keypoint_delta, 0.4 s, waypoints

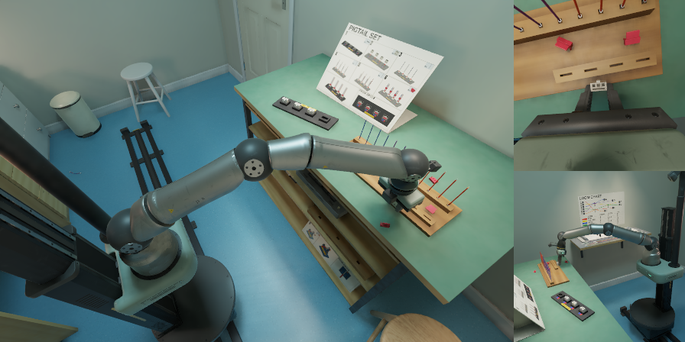R 374 669 395, 23 97 12, 43 0 -90, 26. Base. Camera 697, -6 77 64, 100 8 0

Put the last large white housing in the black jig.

R497479502511500474489500521 B500499500
